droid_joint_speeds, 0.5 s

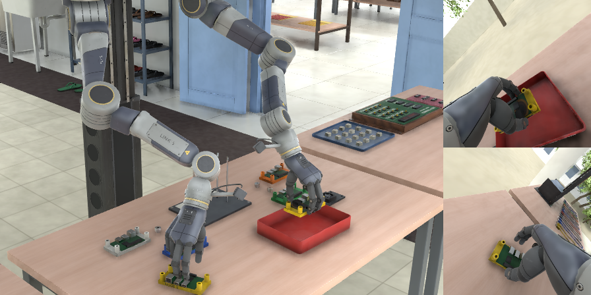R joints 27 55 -92 43 26 -71 109, 594 -323 853, 0 0 -100, 32 -95 0, 63, tips 15 8 125, 24 85 125, 6 86 125, -10 40 66, -21 39 60. L joints 15 59 -98 55 30 -46 68, 620 69 883, 0 0 -100, -100 -1 0, 50, tips 15 -13 124, 24 -78 125, 6 -78 125, -10 -42 56, -22 -42 51. Torso joints 735. Base. Camera 1567 -1257 1686, -64 68 -37, 72 69 1

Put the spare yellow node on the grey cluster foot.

[0.00, 0.00, 0.01, -0.01, 0.01, 0.00, -0.01, 0.34, 0.000, 0.000, 0.000, 0.000, 0.000, 0.000, 0.000, 0.000, 0.000, 0.000, 0.000, 0.000, 0.000, 0.000, 0.000, -0.04, 0.01, -0.01, -0.05, 0.03, 0.02, 0.00, 0.63, 0.000, 0.000, 0.000, 0.000, 0.000, 0.000, 0.000, 0.000, 0.000, 0.000, 0.000, 0.000, 0.000, 0.000, 0.000, -0.002, 0.000, 0.000, 0.000]
